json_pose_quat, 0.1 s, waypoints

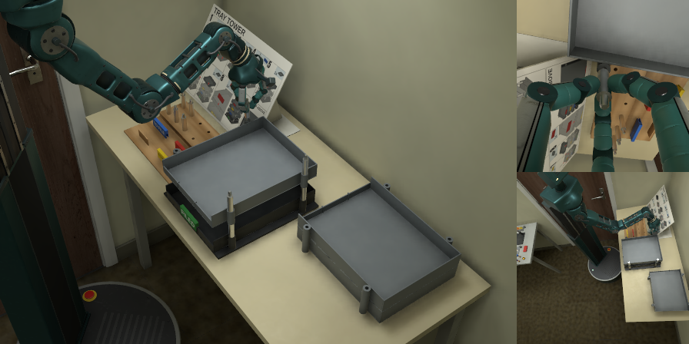R 451 356 203, 1 -2 -100, -93 -37 0, 9, tips 0 -12 151, 13 7 152, -11 6 152. Base. Camera 634 -1141 1363, -7 73 -68, 99 10 0
{"arm": {"position": [0.451, 0.356, 0.203], "rotation": [0.005, 0.827, -0.563, 0.010], "gripper": 0.009, "thumb": [0.000, -0.012, 0.151], "index": [0.013, 0.007, 0.152], "middle": [-0.011, 0.006, 0.152]}, "base": [0.000, 0.000, 0.000]}

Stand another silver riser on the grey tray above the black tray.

{"arm": {"position": [0.451, 0.356, 0.194], "rotation": [0.002, 0.830, -0.558, 0.010], "gripper": 0.000, "thumb": [0.000, -0.002, 0.146], "index": [-0.002, -0.001, 0.143], "middle": [0.004, -0.002, 0.143]}, "base": [-0.001, 0.000, 0.000]}
